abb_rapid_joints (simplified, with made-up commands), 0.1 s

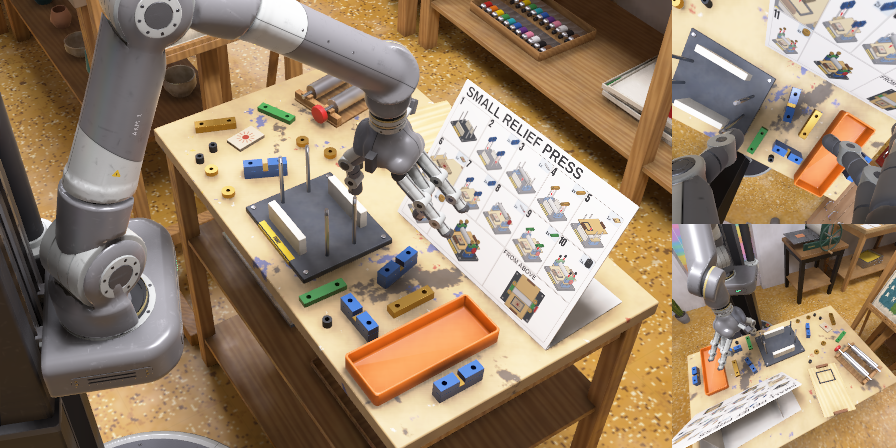R joints -36 17 -21 111 -4 58 34, 535 162 203, 5 6 -100, 76 -65 0, 99, tips 0 -63 176, 30 125 157, 0 60 178, -30 125 157. Torso joints 779. Base. Camera 237 -964 1305, 13 69 -71, 98 -18 0
MoveAbsJ [-35.9,17.3,-21.3,110.8,-4.0,58.3,33.7], v10, fine, tool0;
g_MoveTo 99.4;
Set_thumb [0.0,-63.1,176.0];
Set_index [30.3,125.0,156.6];
Set_middle [0.0,59.7,178.1];
Set_ring [-30.3,125.0,156.6];
Set_torso [778.6];
Set_base [0.0,0.0,0.0];

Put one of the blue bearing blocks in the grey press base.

MoveAbsJ [-40.5,19.1,-25.8,112.8,-1.0,52.8,54.9], v200, fine, tool0;
g_MoveTo 99.6;
Set_thumb [0.0,-62.7,175.8];
Set_index [30.3,124.8,156.8];
Set_middle [0.0,60.5,178.0];
Set_ring [-30.3,124.8,156.8];
